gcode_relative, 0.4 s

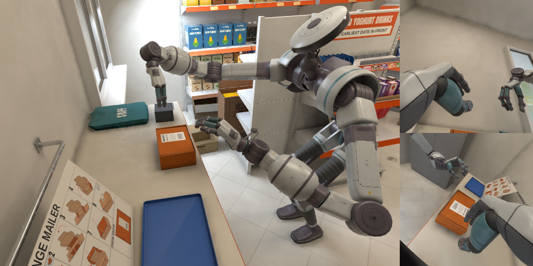R 859 -187 1004, -1 -3 -100, 1 100 -3, 50, tips 21 23 153, 30 93 155, 5 94 155. L 717 110 992, 73 -68 -12, -42 -30 -86, 23, tips 21 -36 153, 30 -80 155, 6 -80 154. Base. Camera 916 999 1509, -18 -84 -52, -97 23 -3

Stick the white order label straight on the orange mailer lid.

M2
